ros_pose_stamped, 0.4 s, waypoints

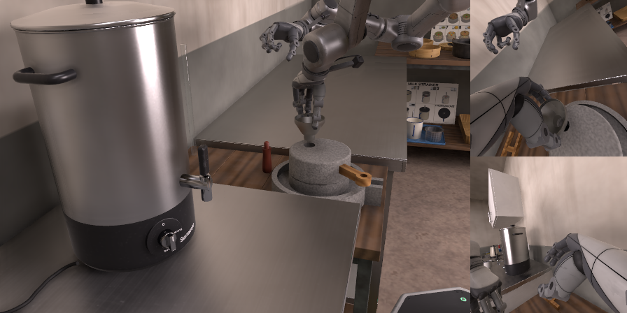R 530 -389 1126, 27 81 -53, 88 2 48, 47, tips 13 19 134, 26 82 136, 7 83 136, -11 43 71. L 493 -182 989, 0 1 -100, -9 100 1, 72, tips 11 -7 134, 26 -95 136, 7 -96 135, -11 -46 60. Base. Camera 787 820 1366, -8 -90 -42, -99 11 -5
right_pose: {position: {x: 0.5297, y: -0.3887, z: 1.1260}, orientation: {x: -0.525, y: -0.698, z: -0.462, w: 0.154}}
right_gripper: {position: 0.0470}
right_thumb: {thumb_x: 0.0134, thumb_y: 0.0189, thumb_z: 0.1342}
right_index: {index_x: 0.0259, index_y: 0.0818, index_z: 0.1356}
right_middle: {middle_x: 0.0071, middle_y: 0.0825, middle_z: 0.1356}
right_ring: {ring_x: -0.0108, ring_y: 0.0435, ring_z: 0.0711}
left_pose: {position: {x: 0.4932, y: -0.1817, z: 0.9891}, orientation: {x: 0.045, y: -0.999, z: -0.003, w: 0.000}}
left_gripper: {position: 0.0724}
left_thumb: {thumb_x: 0.0114, thumb_y: -0.0068, thumb_z: 0.1340}
left_index: {index_x: 0.0264, index_y: -0.0947, index_z: 0.1356}
left_middle: {middle_x: 0.0069, middle_y: -0.0959, middle_z: 0.1354}
left_ring: {ring_x: -0.0108, ring_y: -0.0462, ring_z: 0.0603}
base: {forward: 0.0000, left: 0.0000, turn_left: 0.000}

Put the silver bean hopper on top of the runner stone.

right_pose: {position: {x: 0.5296, y: -0.3888, z: 1.1261}, orientation: {x: -0.525, y: -0.698, z: -0.462, w: 0.154}}
right_gripper: {position: 0.0473}
right_thumb: {thumb_x: 0.0132, thumb_y: 0.0190, thumb_z: 0.1342}
right_middle: {middle_x: 0.0070, middle_y: 0.0826, middle_z: 0.1356}
left_pose: {position: {x: 0.4917, y: -0.1811, z: 0.9794}, orientation: {x: 0.045, y: -0.999, z: 0.004, w: -0.002}}
left_gripper: {position: 0.0576}
left_thumb: {thumb_x: 0.0114, thumb_y: -0.0317, thumb_z: 0.1319}
left_index: {index_x: 0.0247, index_y: -0.0826, index_z: 0.1354}
left_middle: {middle_x: 0.0070, middle_y: -0.0828, middle_z: 0.1340}
left_ring: {ring_x: -0.0108, ring_y: -0.0463, ring_z: 0.0602}
